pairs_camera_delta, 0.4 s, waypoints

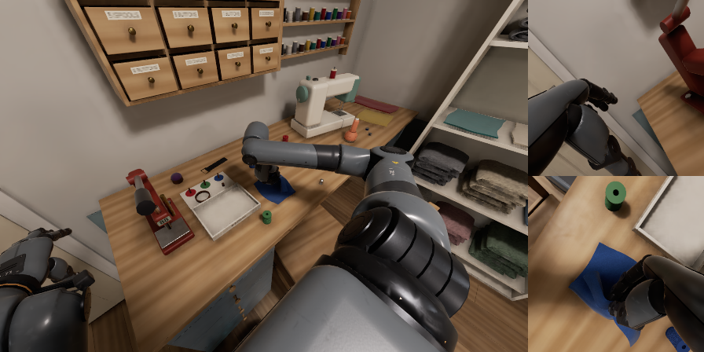R 54 -1 706, 61 12 78, -50 83 26, 0, tips 17 46 120, 25 58 124, 6 57 124, -13 52 121. L -433 180 389, -28 43 86, 59 78 -20, 96, tips 17 13 122, 29 -106 123, 6 -107 125, -18 -107 121. Base. Head -41 43. Camera 554, 0 -73 -69

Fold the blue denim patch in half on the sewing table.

R: position x=-22 y=+28 z=+6 rotation rx=+0.0 ry=+0.8 rz=+0.8 thumb thumb_x=+4 thumb_y=+20 thumb_z=-10 index index_x=-2 index_y=-18 index_z=-8 middle middle_x=+0 middle_y=-8 middle_z=-4 ring ring_x=+0 ring_y=+0 ring_z=+0 | L: position x=+0 y=+0 z=+0 | base forward=+0 left=+0 turn_left=+0.0
